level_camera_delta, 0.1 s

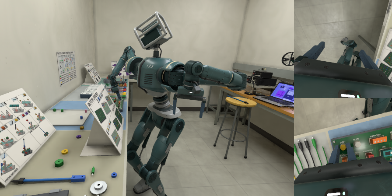R -237 454 1448, 34 94 3, 10 0 -99, 23. L 201 276 694, -1 100 0, -97 -1 23, 110. Base. Camera 500, 1 29 96, 100 -5 0

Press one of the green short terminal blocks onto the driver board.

R500499500500500500507 L500500500 B500500500
